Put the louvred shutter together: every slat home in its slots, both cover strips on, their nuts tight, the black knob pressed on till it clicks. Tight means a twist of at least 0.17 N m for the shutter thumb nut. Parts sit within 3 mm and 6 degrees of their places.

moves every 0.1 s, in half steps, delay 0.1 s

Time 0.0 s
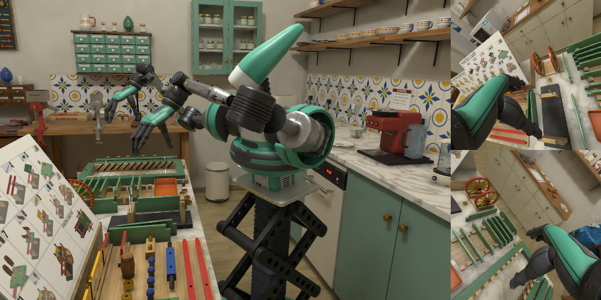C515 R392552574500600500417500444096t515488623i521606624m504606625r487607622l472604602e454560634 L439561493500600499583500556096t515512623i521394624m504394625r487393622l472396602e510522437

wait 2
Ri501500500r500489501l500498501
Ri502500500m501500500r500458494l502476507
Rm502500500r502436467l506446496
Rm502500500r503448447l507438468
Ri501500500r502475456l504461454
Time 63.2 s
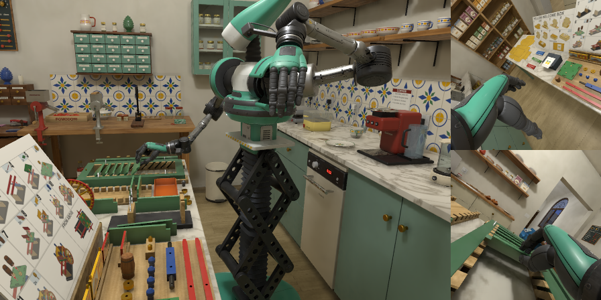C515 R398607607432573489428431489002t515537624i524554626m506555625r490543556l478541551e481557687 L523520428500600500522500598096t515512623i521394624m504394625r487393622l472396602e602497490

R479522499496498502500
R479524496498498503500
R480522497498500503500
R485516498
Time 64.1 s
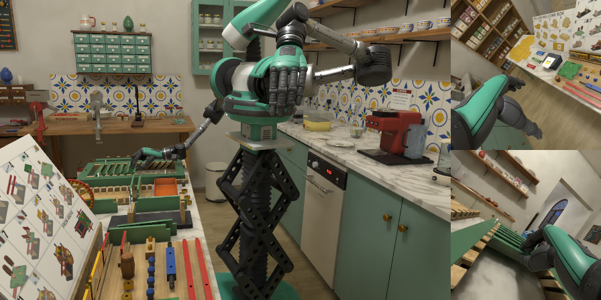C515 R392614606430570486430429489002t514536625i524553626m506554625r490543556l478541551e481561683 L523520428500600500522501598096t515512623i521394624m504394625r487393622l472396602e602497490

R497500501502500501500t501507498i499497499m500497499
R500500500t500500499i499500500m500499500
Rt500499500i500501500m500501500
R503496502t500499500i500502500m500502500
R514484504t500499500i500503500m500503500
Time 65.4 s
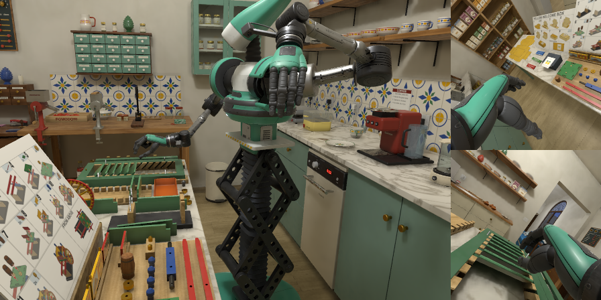C515 R397598607430570486431429489015t515532625i524562626m506561626r490541563l478540556e479551690 L522520428500600500522500598096t515512623i521394624m504394625r487393622l472396602e601497490

Rl500500502
Rr500500502
Rr500499501 B500501499
B499504497
Rl501499501 B497508494
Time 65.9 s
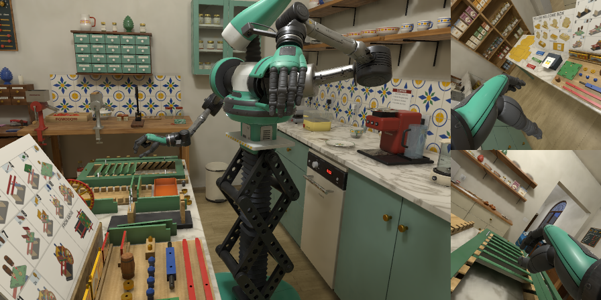C515 R397597607430570486431429489014t515532625i524561625m506561626r490541566l478540559e479551690 L522520428500600500522501598096t515512623i521394624m504394625r487393622l472396602e601497489

B496513490
B495517487
B494522484
B493526481
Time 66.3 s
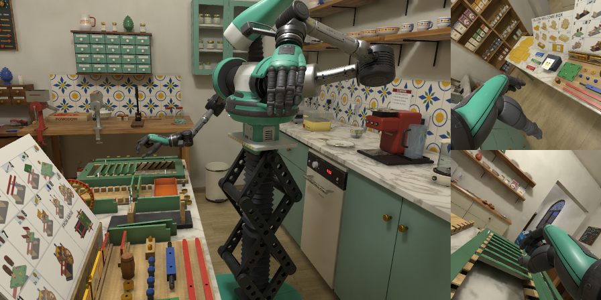C515 R401597607430570488431429491014t515532625i524561625m506561626r490540566l479539560e485551687 L521519424500600499525501597096t515512623i521394624m504394625r487393622l472396602e602497484

B492531477
B491534474
B490538472
B489540470
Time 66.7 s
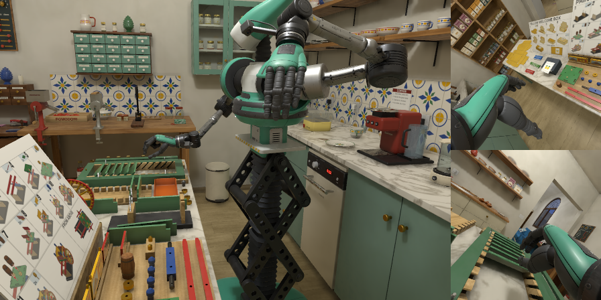C515 R410597604429570492430429495014t515532625i524561625m506561626r490540566l479539560e499551680 L519520415500600499530501595096t515512623i521394624m504394625r487393622l472396602e603497469

B488544467
B488546465
B488548464
B487549463
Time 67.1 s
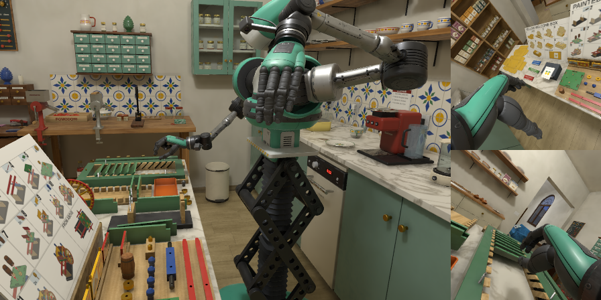C515 R423597600429570499430429501014t515532625i524561625m506561626r490540566l479539560e518551667 L515519402500600499539501592096t515512623i521394624m504394625r487393622l472396602e604497448

B487551462
B487552461
B487552461
B486552461
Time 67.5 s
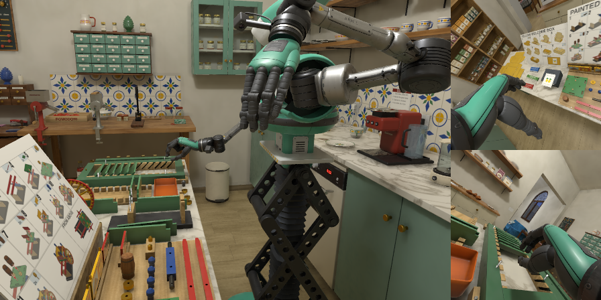C515 R438597594429570506430429509014t515532625i524561625m506561626r490540566l479539560e539551651 L508520387500600500548501588096t515512623i521394624m504394625r487393622l472396602e601497424

B487552462
B487551463
B487549464
B487547465
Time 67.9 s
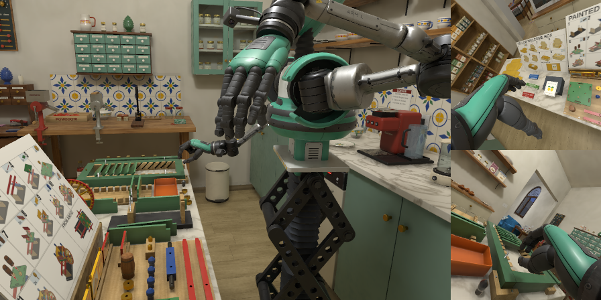C515 R452597585430570514432429516014t515532625i524561625m506561626r490540566l479539560e559551631 L500520372499600500557501582096t515512623i521394624m504394625r487393622l472396602e596497399

B488545466
B489542468
B490539470
B491536473
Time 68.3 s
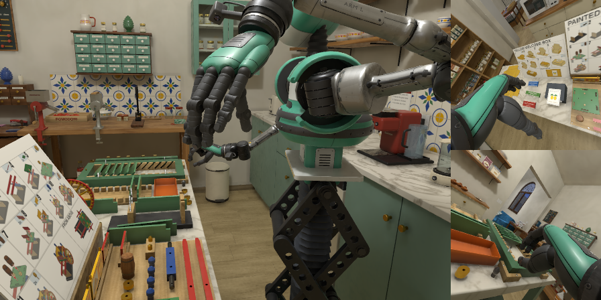C515 R464597577432570521434429522014t515532625i524561625m506561626r490540566l479539560e575551612 L492520360499600500565500576096t515512623i521394624m504394625r487393622l472396602e590497378

B491533476
B492528479
B493524482
B495520485
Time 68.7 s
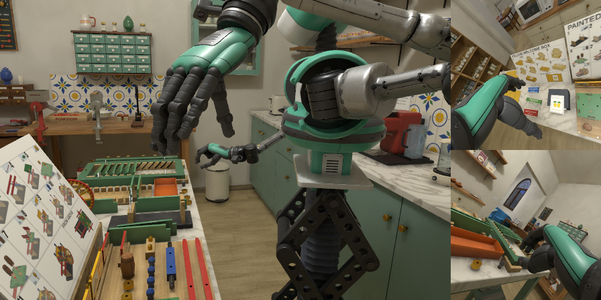C515 R472597569433570525435429527014t515532625i524561625m506561626r490540566l479539560e585551598 L484520351500600500570500571096t515512623i521394624m504394625r487393622l472396602e584497363

B496516488
B497511492
B498506495
hold
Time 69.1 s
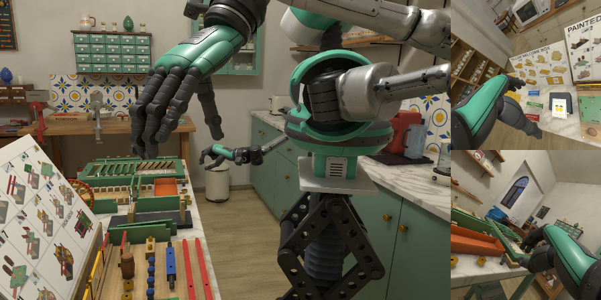C515 R476597566434570528436429529014t515532625i524561625m506561626r490540566l479539560e590551590 L480520347500600500573500569096t515512623i521394624m504394625r487393622l472396602e580497355

hold
hold
hold
hold
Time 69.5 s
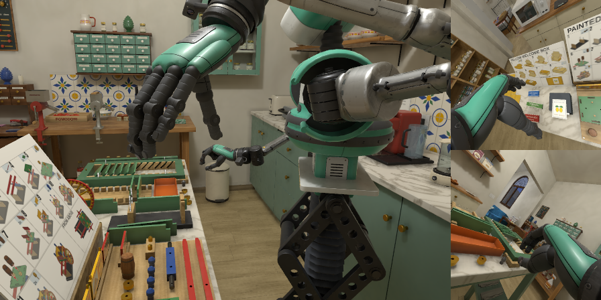C515 R476597566434570528436429529014t515532625i524561625m506561626r490540566l479539560e590551589 L480520348499600500573501569096t515512623i521394624m504394625r487393622l472396602e580497354

hold
hold
hold
hold
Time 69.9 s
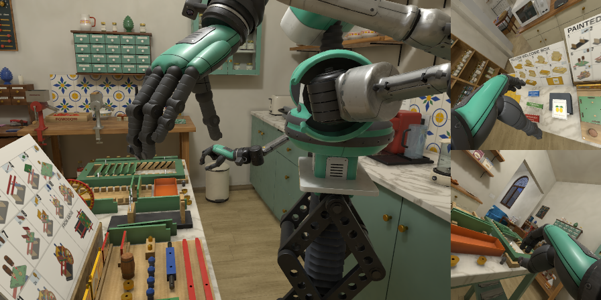C515 R476597566434570528436429529014t515532625i524561625m506561626r490540566l479539560e590551589 L480520347500600500573500569096t515512623i521394624m504394625r487393622l472396602e580497354

R500498500 L500504500
Re500502504 L500510500e500510500
Re497506510 L500518500e499520502
R500500500e496510514 L500526500e496530502
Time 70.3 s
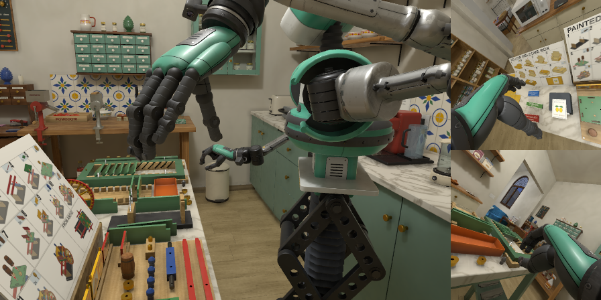C515 R476597566434570528436429529014t515532625i524561625m506561626r490540566l479539560e590550590 L480520347499600500573501569096t515512623i521394624m504394625r487393622l472396602e580497355

Re495510516 L498532499e498534503
Re494508517 L497536501e498538503
Re491508518 L500540500e500540504
Re490508520 L500542500e501542505
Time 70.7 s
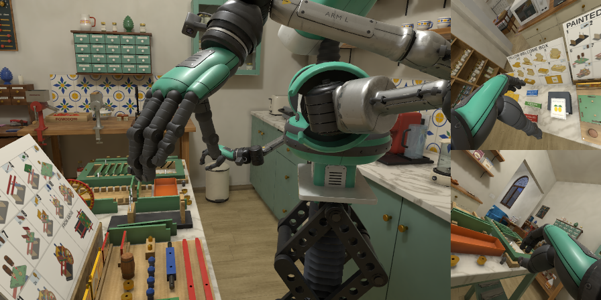C515 R476597566434570528436429529014t515532625i524561625m506561626r490540566l479539560e589552592 L480527347500600500573500569096t515512623i521394624m504394625r487393622l472396602e580504355

Re488506520 L501540498e500544507
R502498501e485502521 L500540500e499544506
Re484498518 L500536500e499542506
R500500500e485496517 L500532500e500534504
